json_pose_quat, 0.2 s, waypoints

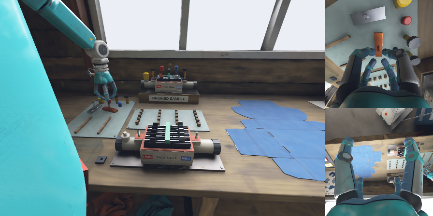R 418 29 480, 0 0 -100, 0 100 0, 126, tips 0 -73 123, 72 0 123, 0 72 123, -72 0 123. L 279 704 73, 0 0 -100, 30 96 0, 22, tips 0 18 123, 18 0 123, 0 -17 123, -17 0 123. Base. Head 53 28. Camera 132 72 329, 54 70 -47, 79 -61 0
{"right": {"position": [0.418, 0.029, 0.480], "rotation": [0.001, 0.000, -1.000, 0.000], "gripper": 0.126, "thumb": [0.000, -0.073, 0.123], "index": [0.072, 0.000, 0.123], "middle": [0.000, 0.072, 0.123], "ring": [-0.072, 0.000, 0.123]}, "left": {"position": [0.279, 0.704, 0.073], "rotation": [0.001, 0.150, 0.989, -0.002], "gripper": 0.022, "thumb": [0.000, 0.018, 0.123], "index": [0.018, 0.000, 0.123], "middle": [0.000, -0.017, 0.123], "ring": [-0.017, 0.000, 0.123]}, "base": [0.000, 0.000, 0.000], "head": [0.917, 0.489]}

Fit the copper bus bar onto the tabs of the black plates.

{"left": {"position": [0.278, 0.702, 0.052], "rotation": [0.000, 0.146, 0.989, -0.002], "middle": [0.000, -0.018, 0.123], "ring": [-0.018, 0.000, 0.123]}}
